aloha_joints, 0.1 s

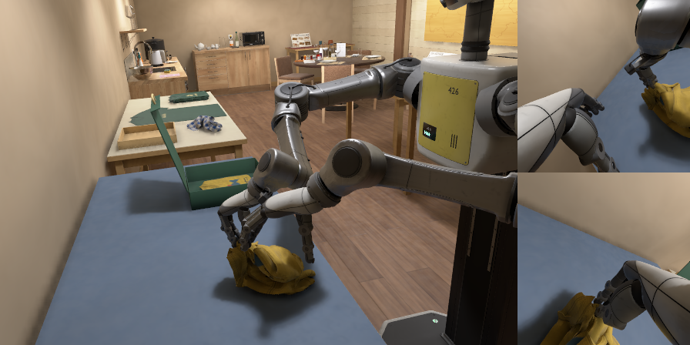R joints 85 21 -93 84 52 -86 120, 722 27 117, 3 -1 -100, 85 -52 3, 0, tips 16 37 134, 26 51 135, 6 53 136, -11 51 132. L joints 50 73 -49 118 61 -49 32, 669 273 233, 15 -8 -98, -85 49 -17, 104, tips 9 10 133, 25 -112 135, 6 -113 135, -11 -113 131. Torso joints 733. Base. Camera 833 927 649, -19 -91 -36, -97 22 -7
[0.866, 1.273, -0.848, 2.063, 1.057, -0.862, 0.564, 1.00, 0.009, 0.010, 0.133, 0.025, -0.112, 0.135, 0.006, -0.113, 0.135, -0.011, -0.113, 0.131, 1.483, 0.359, -1.624, 1.474, 0.906, -1.505, 2.102, 0.00, 0.016, 0.037, 0.134, 0.026, 0.051, 0.135, 0.006, 0.053, 0.136, -0.011, 0.051, 0.132, 0.733, 0.000, 0.000, 0.000]

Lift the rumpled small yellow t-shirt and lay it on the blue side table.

[0.862, 1.272, -0.848, 2.063, 1.052, -0.860, 0.565, 1.00, 0.009, 0.010, 0.133, 0.025, -0.112, 0.135, 0.006, -0.113, 0.135, -0.011, -0.113, 0.131, 1.526, 0.409, -1.612, 1.543, 0.923, -1.507, 2.053, 0.00, 0.022, 0.080, 0.110, 0.017, 0.028, 0.121, 0.005, 0.038, 0.128, -0.011, 0.051, 0.132, 0.734, 0.000, 0.000, -0.001]
